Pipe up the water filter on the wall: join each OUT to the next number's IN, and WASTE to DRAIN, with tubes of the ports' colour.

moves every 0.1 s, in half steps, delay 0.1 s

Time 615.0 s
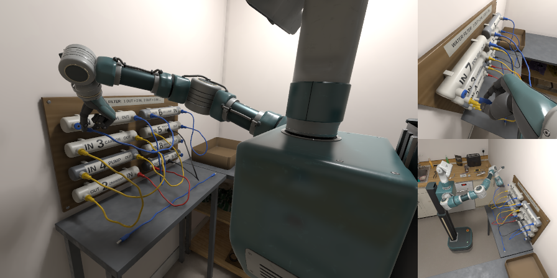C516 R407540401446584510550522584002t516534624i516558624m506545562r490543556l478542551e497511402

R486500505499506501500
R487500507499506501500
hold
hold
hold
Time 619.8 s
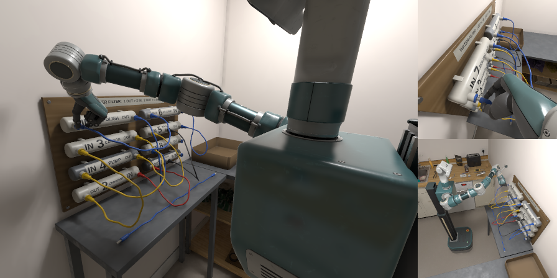C516 R401538405446583512554523581002t515535624i516558624m506545562r490543556l478542551e491511393

hold
hold
R497500500
hold
hold
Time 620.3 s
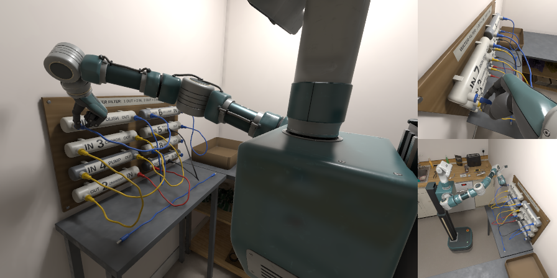C516 R400539405446583512554523581002t515535624i516558624m506545562r490543556l478542551e491511393

hold
hold
hold
hold
R500498497t503522492i504478490m500500501r500500501
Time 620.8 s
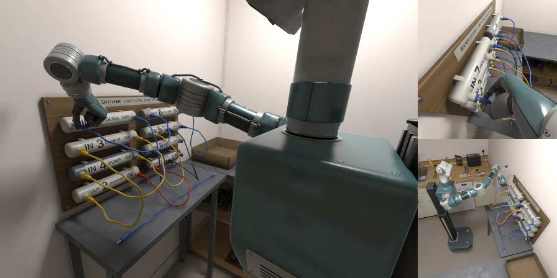C516 R400539405446583512554523581002t515535624i516558624m506545562r490543556l478542551e491511393

R499498499t505530486i507470484
R497498500t505531486i506469483
R493500501i506468482r499501500
R491502503
R491502503m500500499
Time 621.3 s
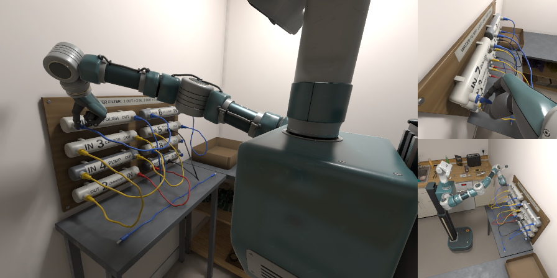C516 R400538405446583512554523581000t514536624i516558624m506545563r490543556l478542551e490511392

R489502503
R486502503
R486502503
R486502503t509530486r500500499
hold
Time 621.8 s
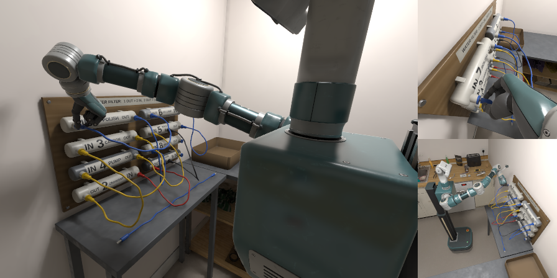C516 R399538406447584512554523581000t512537624i516558624m507545562r489543556l478542551e489512389

Rt507532484i506471485
R489504503
hold
hold
hold
hold
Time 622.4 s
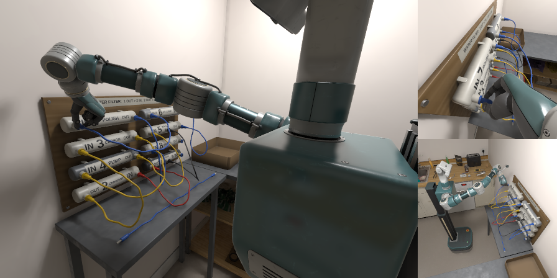C516 R398538406446584512554523581000t512537623i516559624m507545562r490543556l478542551e489512389

hold
R496502499t505523490i504478490
R500502497t501507498i501493498
R501500496t500499500i500501500
R503498494i499501500
R511492492500498500500t500499500i500502500
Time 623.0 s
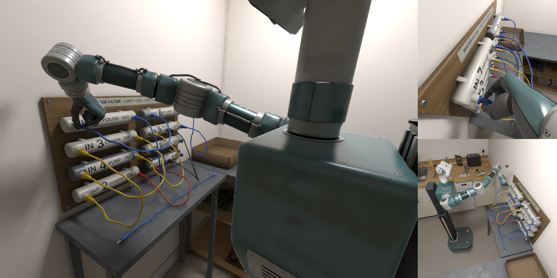C516 R398538406446583512554523581002t512535624i516560625m507545562r490543556l478542551e489512390

R524484491499496499500t500498500i500502500
R537478495499490496500t500496500i500503500
R547476505500484492500t500494500i499503500m500500502r500499502l500499501e535480545
R558480519502476487500t502495500m500499507r501497503l501497503
R570484532503472486500m500499509r500499505l500499504
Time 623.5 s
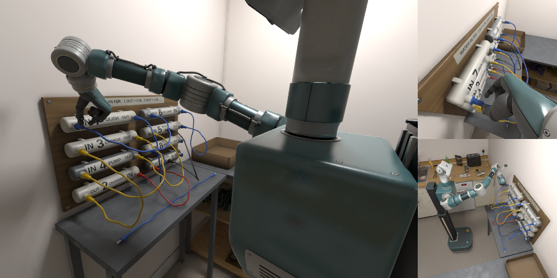C516 R406534406449586507547521586009t512530624i515564625m507544563r490542557l478541551e498507401

R581488541506468486500t502499500r500499503l500499503e576482579
R588492546507466485500m500500505r500500502l501499506e590474577
R594496546507466485500i500500501r500501504e593482571
R594502543507466485500t501500501r500501504
R591508540509466483500m500500501r500500502
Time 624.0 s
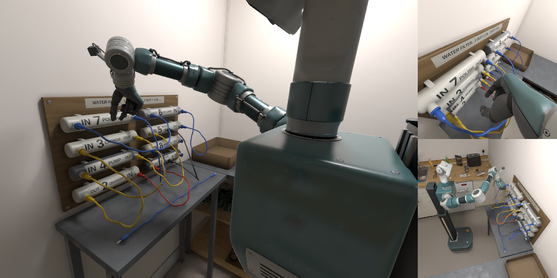C516 R427532416458591499524512596011t514529624i515565625m507543573r490541562l479539558e517503418

R588512534509466480500r500499501
R589518529509468478500r500499501
R587524524509470478500e580510534
R583532520509472475500r500499501
R582538516509472475500
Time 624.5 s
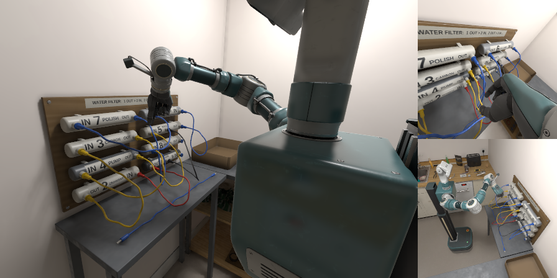C516 R452537426476597497495502600011t515529625i515565626m507543574r490541565l479539559e540506431

R579544513510472473500r500500501
R578548511510474473500
R576552510510476470500
R573556510510476470500
R571560510512476472500e555522508
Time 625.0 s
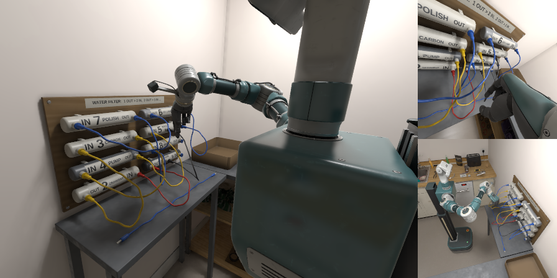C516 R477551430504600504469498595011t515529625i515565626m507543574r490540566l479539559e560513436

R571566510513476473500e555522505
R569570514515476472500
R568574518515476472500
R565578521513476473500
R565582524513478473500
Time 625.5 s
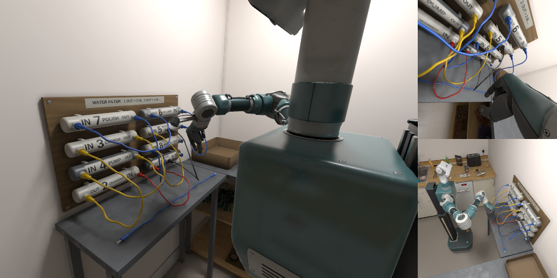C516 R494567435524595517449497586011t515529625i515565626m507543574r490540566l479539559e571519437

R563584525516478473500
R559586527516476473500
R556586529516476476500
R552582531516478479500
R545570529516480482500
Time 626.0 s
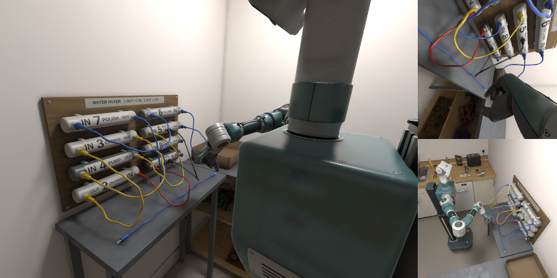C516 R511590443541584537432501573011t515529625i515565626m507543574r490540566l479539559e584530437

R533556526513482485500
R522538523512486489500
R514524520509488495500
R508510511506492497500
hold
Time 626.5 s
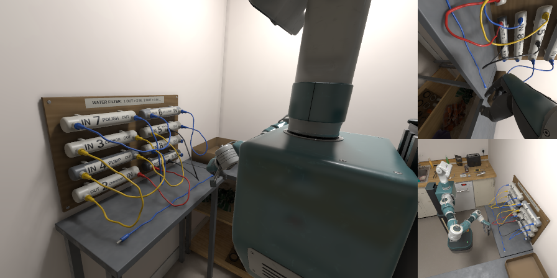C516 R520603451544573552422503562011t515529625i515565626m507543574r490540566l479539559e591536435

hold
hold
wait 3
R499498499
hold
hold
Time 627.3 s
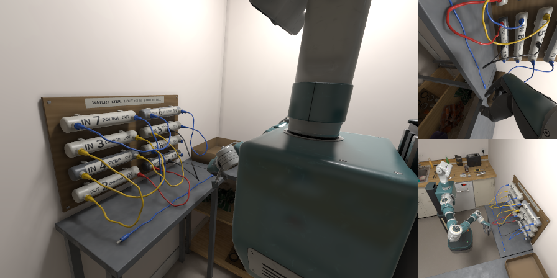C516 R520603452544572553421503561011t515529625i515565626m507543574r490540566l479539559e592536435

hold
B501498500
B504491500
B508481500
B512471500
B515463500
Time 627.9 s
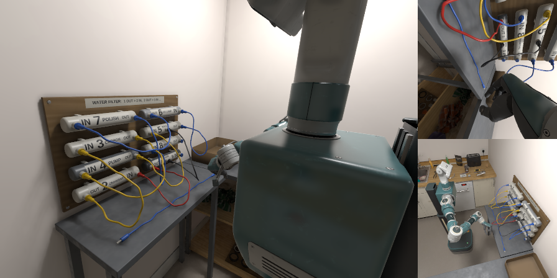C516 R521603457544572554421503561011t515529625i515565626m507543574r490540566l479539559e593536438

R501500499 B517457499
B518455499
B517456500
B516459500
B515463500
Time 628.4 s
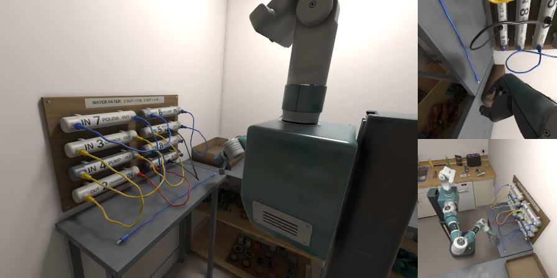C516 R529604481544572553421503561011t515529625i515565626m507543574r490540566l479539559e600536461

B512470499
B508479500
B504489500
hold
hold
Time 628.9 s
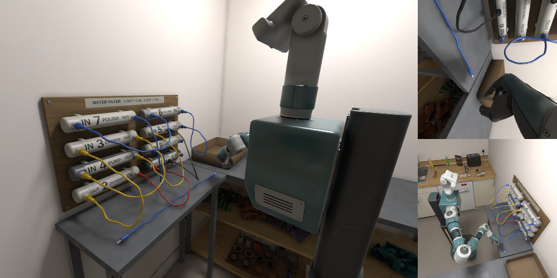C516 R533604494544572553421503561011t515529625i515565626m507543574r490540566l479539559e604536476

hold
hold
hold
hold
hold
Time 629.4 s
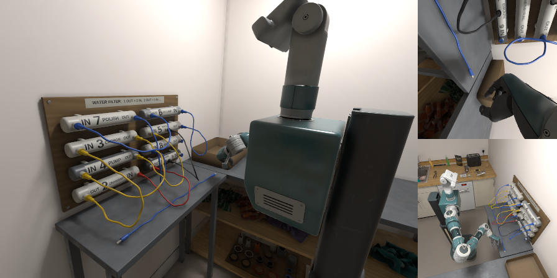C516 R533604493544572553421503561011t515529625i515565626m507543574r490540566l479539559e604536476

hold
R493492501501498501500
R484490507501498504500
R471504514503496509500
R460522519503492511500
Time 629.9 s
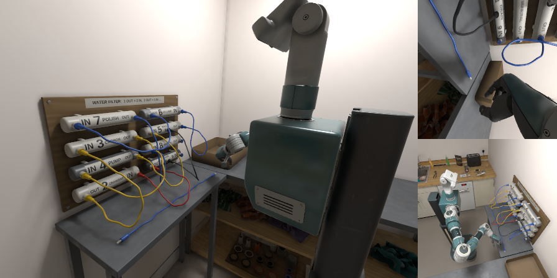C516 R531602495542573554420501560011t515529625i515565626m507543574r490540566l479539559e604536476

R449528524503494509500
R441524529501500501500
R437518530499504493500e426496518
R444512526496506490500e425494514
R463516516497506491500e446500507
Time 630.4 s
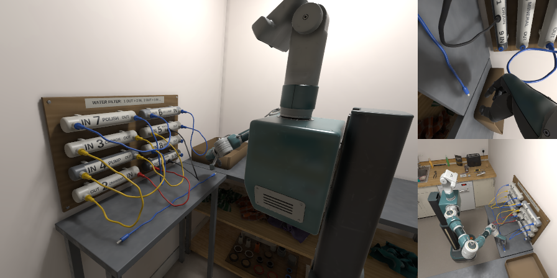C516 R516609503541573555420500560011t515529625i515565626m507543574r490540566l479539559e591537480

R483522505e467506504
R497516500
R499504499
R500500497
hold
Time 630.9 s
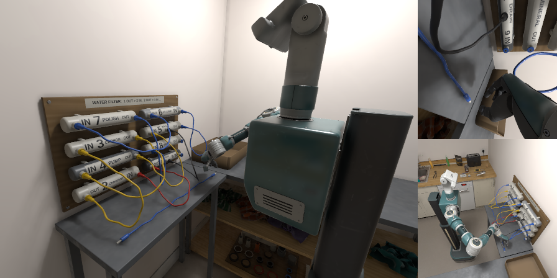C516 R512613505544572553421503561011t515529625i515565626m507543574r490540566l479539559e582537481

R500502497
R500518497503500503500
R503536497504500504500
R503550497504498504500
R503554500503498506500
R503544497501500504500
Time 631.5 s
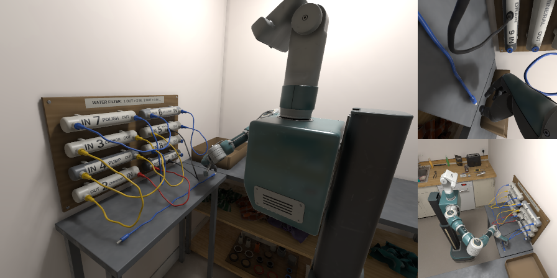C516 R513620505542572555421500561011t515529625i515565626m507543574r490540566l479539559e581541481

R501530496
R499514496
Re494500500
R501500499
Ri500500499
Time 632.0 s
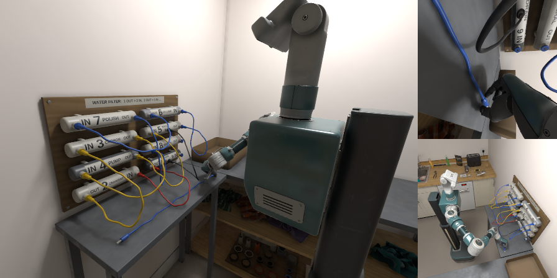C516 R513627505541573556421498561011t514528625i515565626m507543574r490540566l479539559e579544481

Rt501504500i500496500
Rt501507500i500494500
hold
Rt501507500i501493500
Rt501506500i501493500
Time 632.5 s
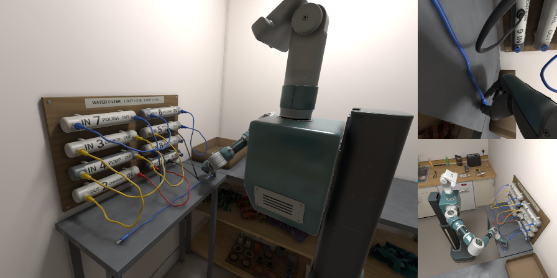C516 R513627505540573556421498561004t514533625i515562626m507543574r490540566l479539559e579544481

Rt501503499i501496499
Rt501507497i501492497m500500499r500500499l500500499
Rt502511496i502488495m500500497r500500497l500500497
Rt502513496i502486495l501500497
Rm500500497r500500497
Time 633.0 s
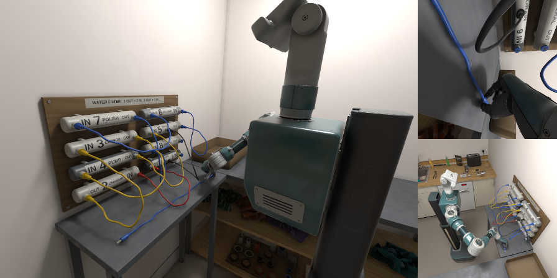C516 R512627505540573556420498561001t514536624i515560626m507543573r490540565l479539558e579544481

Rm500500497r500500497l501501497
Rm500500497
Rm500500497r500500497l500500498
Rm500500497r500500497l500500498
hold
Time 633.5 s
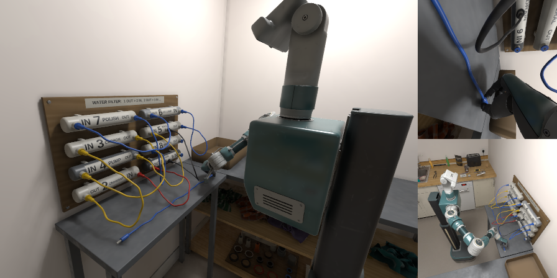C516 R512627505540573556421498561001t514536625i516559626m507543567r490540560l479539554e579544481

Rm500500497r500501498l500501498
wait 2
Ri502487496m500501498r499501499l500501499
hold
R501496499t501511497i502488496
R501494499r500501499l500501500
R501494499t501509497i502490497
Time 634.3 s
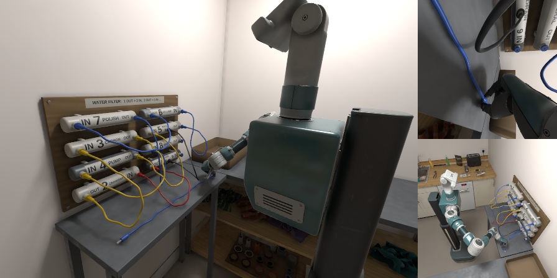C516 R513627505541573555421498561001t514536625i516559626m507545563r490542557l478541551e579544481

Rt501506498i501493498m499500501r500501500l500500501
R500496497t501505498i501494498m499500503r500500502l501499502
Rm500499504
R500496497t501508498i501493498r500499503l501499502
R501486499500498500500t501512496i501489496m500500501r500500501
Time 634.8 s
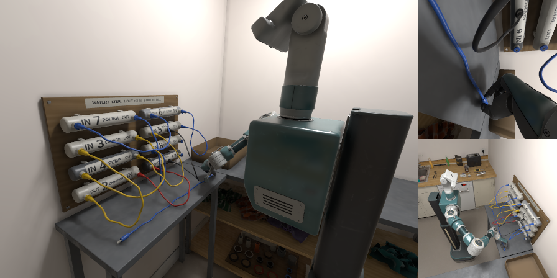C516 R513626505541573555421498561002t514535624i516559626m506544566r490542558l479541553e579544481

R504472499500496500500t501514496i502487496m500501498r500500499l500500499
R507466499499490499500r500501498
R508470500494482497500m500501498r500501497l500501498
R508476500492476497500i502486495m500500498
R510480499490472498500
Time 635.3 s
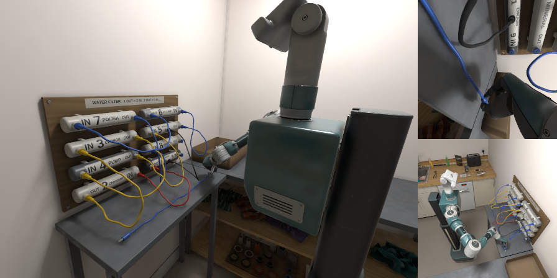C516 R514620505536574557415501553001t514536624i516559626m507545564r490543557l478541552e586541480

R511482497489468497500
R511484497487464496500
R510486502489464494500
R508486503490464496500t502515495i503485495
R507488504490464496500t502514495i502487495
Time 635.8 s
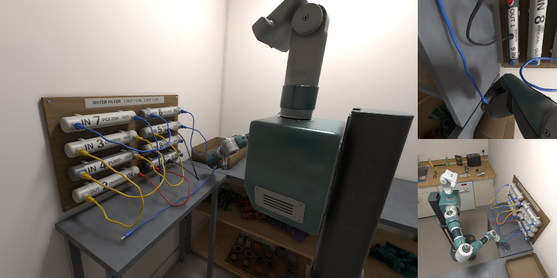C516 R516616506521579558403509524001t514536625i516559626m507545563r490543556l478542551e601537477

R508488506490464493500t502515495i502485495
R505488509492464491500t502513496i502486495
R501488513495464491500e521502493
R497488514496464493500t501513496
R494486517497462494500t501514495i502485494
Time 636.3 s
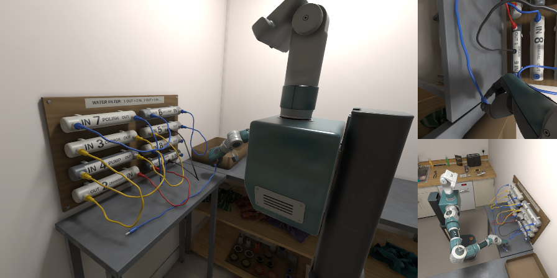C516 R517613509508582557402516490001t515536624i516559626m507545563r490543556l478542551e610536473

R488482522500462494500t501513496i502486495
R485484525503462494500
R477484528506462497500
R471484528506462500500
R464482526507462502500
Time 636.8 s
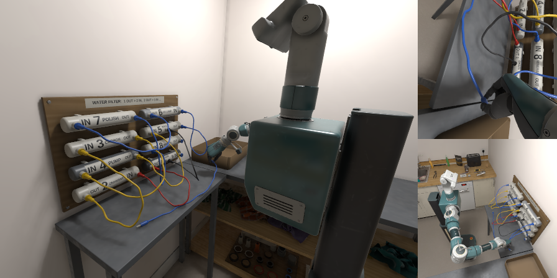C516 R512609516491581558412521458001t515536625i516559626m507545563r490543556l478542551e608535474

R458484526510462502500
R453486520510462502500
R446490513508462500500
R439492503508462500500
R434496494510464499500
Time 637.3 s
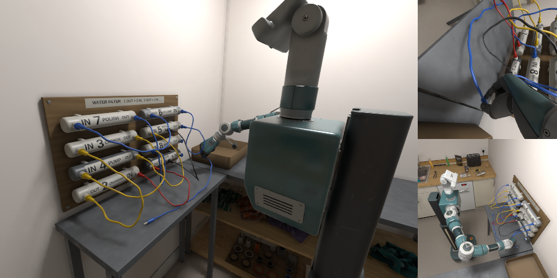C516 R499606523471577557431524432001t515536625i516559626m507545563r490543556l478542551e597535478

R432498487510466496500e432504510
R432500485509468495500e429504510
R437500489507474496500e431506506
R442502495504482499500
R456498503
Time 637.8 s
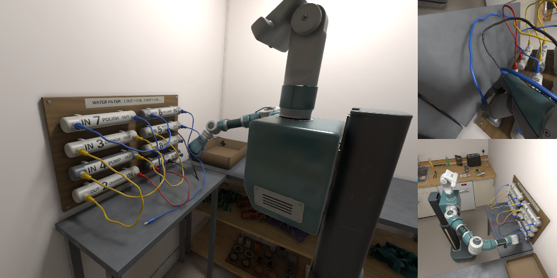C516 R480606521458574552453531417001t515536625i516559626m507545563r490543556l478542551e579537481

R470498506501498499500
R486496505
R496498499
hold
hold
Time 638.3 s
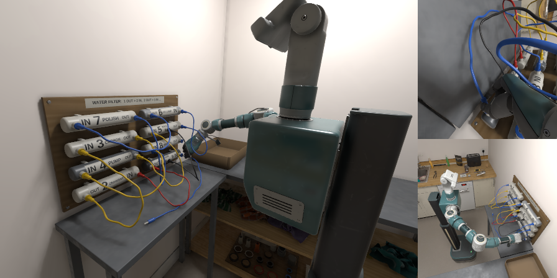C516 R475606523457574551455532416001t515536625i516559626m507545563r490543556l478542551e571538481

hold
hold
hold
R499498499
R496496501501502501500
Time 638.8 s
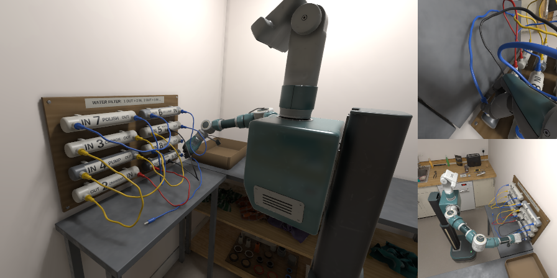C516 R475606523457574551455532416001t515536625i516559626m507545563r490543556l478542551e571538481

R496496501
R496498501
R496498501
R494498500
R494498500
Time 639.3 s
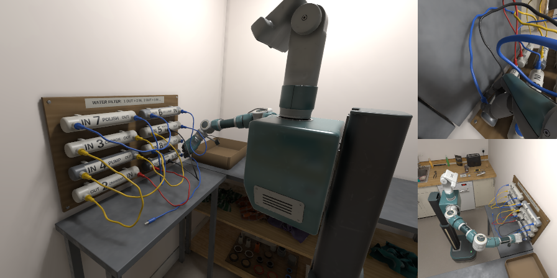C516 R473606524457574552454532417001t515536625i516559626m507545563r490543556l478542551e570539481

R494498500
hold
hold
Rt501516494i503484494
R499498499t501515495i503485495
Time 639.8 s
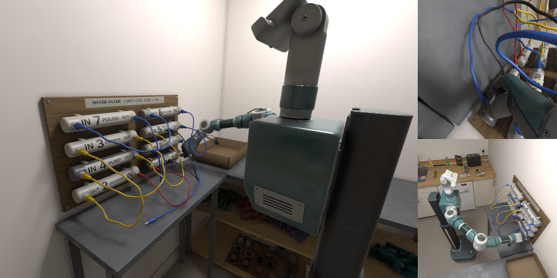C516 R473606524457574552454532417001t515536625i516559626m507545563r490543556l478542551e568539481

Rt502521492i504479492
R497498497t502527489i504473488
R496498499t502526489
R496498499t502527489i501473487
R494498500t503530486i503470484
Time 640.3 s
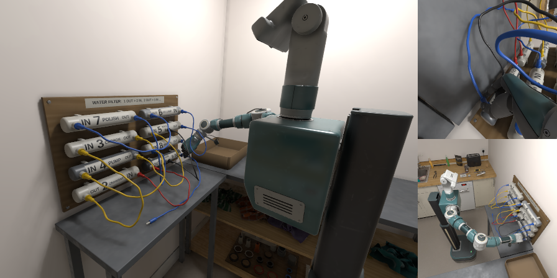C516 R472606525457574552454532417000t515536624i518558626m507545563r490543556l478542551e568539481

R492498500t504533484i505467482
R489498503t504534483i505466481
R487498504i506466481
R486498503
R487500501
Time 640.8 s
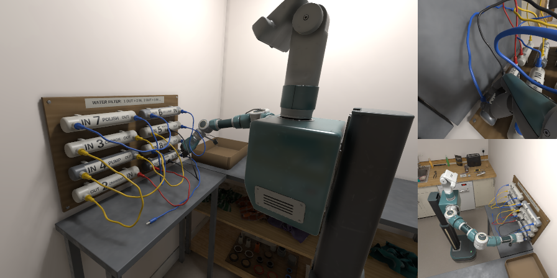C516 R471606525457574552455532417000t516537624i516558626m507545563r490543556l478542551e566540480

R486498503
R484498504
R483498505
R481498507
R480498508
